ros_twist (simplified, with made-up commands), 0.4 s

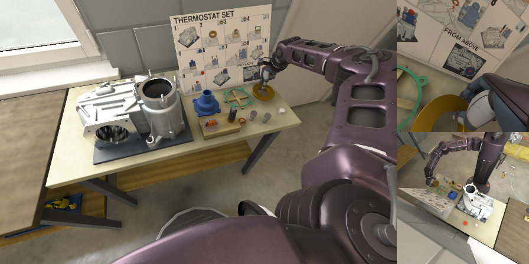R 545 -487 747, -21 11 -97, 87 -43 -24, 12, tips 12 25 104, 17 49 104, 5 50 105, -9 35 47, -18 35 43. Base. Head -20 57. Camera 118 -28 1223, 52 -19 -84, -34 -94 0

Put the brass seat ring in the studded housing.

twist: {linear: {x: -0.004, y: 0.128, z: 0.091}, angular: {x: -0.02, y: 0.02, z: -0.02}}
gripper: {position: 0.000}
thumb: {thumb_x: 0.000, thumb_y: 0.000, thumb_z: 0.000}
index: {index_x: 0.000, index_y: 0.000, index_z: 0.000}
middle: {middle_x: 0.002, middle_y: -0.002, middle_z: -0.003}
ring: {ring_x: 0.000, ring_y: 0.000, ring_z: 0.000}
little: {little_x: 0.000, little_y: 0.000, little_z: 0.000}
cmd_vel: {linear: {x: 0.000, y: 0.000}, angular: {z: 0.000}}
head: {pan: 0.00, tilt: 0.00}
